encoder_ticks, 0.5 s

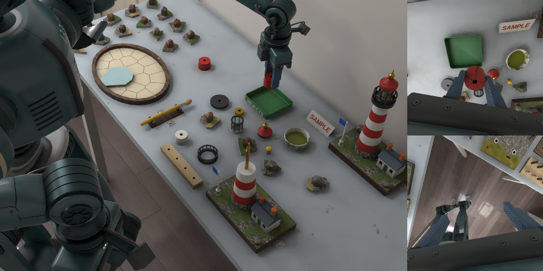R joints -7 123 19 118 -56 83 -146, 347 -332 1176, 0 0 -100, 0 -100 0, 110. L joints 85 65 -100 80 -89 76 46, 481 444 937, -1 0 -100, 51 -86 0, 38. Torso joints 462. Base. Camera 583 -626 1850, -18 66 -73, 97 26 -1
1973,3450,2261,3394,1410,2995,384,110,3020,2787,906,2961,1033,2910,2574,38,462,0,0,2048

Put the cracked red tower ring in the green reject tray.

1974,3449,2261,3394,1410,2995,384,110,2918,2756,900,2822,1055,2807,2467,34,462,0,0,2048
